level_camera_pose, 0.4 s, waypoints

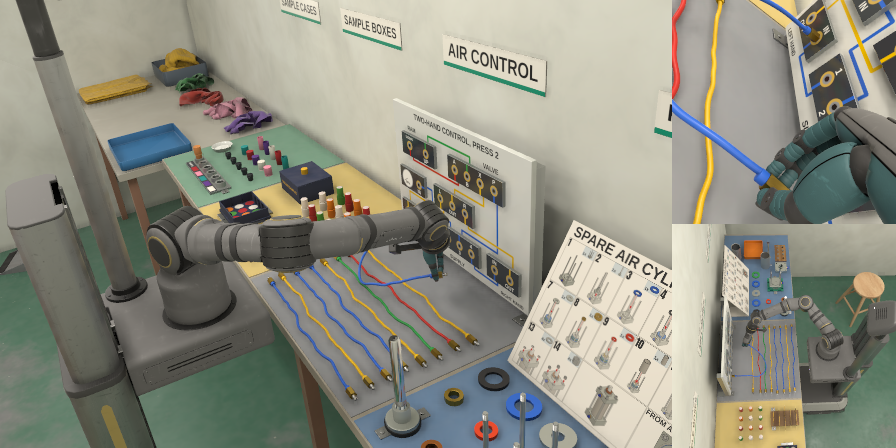R 123 808 1212, 6 100 -3, 20 2 98, 9, tips 13 27 104, 17 49 105, 4 49 104. Base. Camera 881, -6 48 88, 99 12 0
R531702553506600497520502598009t500500500i500500500m500500500 B500500500

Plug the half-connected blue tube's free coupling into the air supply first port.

R518693583523597506471501596000t501516494i500490496m500494498
